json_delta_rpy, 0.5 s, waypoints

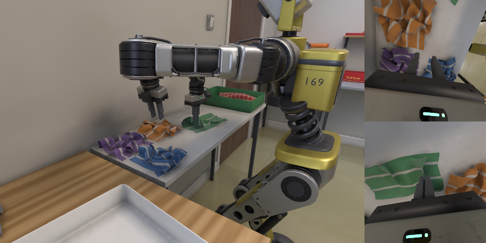R 406 -34 51, 0 0 -100, 11 99 0, 2. L 433 200 124, 1 -24 -97, -100 -3 0, 31. Base. Camera -150 805 413, 57 -75 -35, -79 -61 1

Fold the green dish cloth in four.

{"right": {"position": {"x": 1.5, "y": 8.4, "z": -27.3}, "rotation": {"roll": 0.4, "pitch": 0.0, "yaw": 0.0}, "grip": 0.06}, "left": {"position": {"x": 0.1, "y": 0.0, "z": -0.1}}}
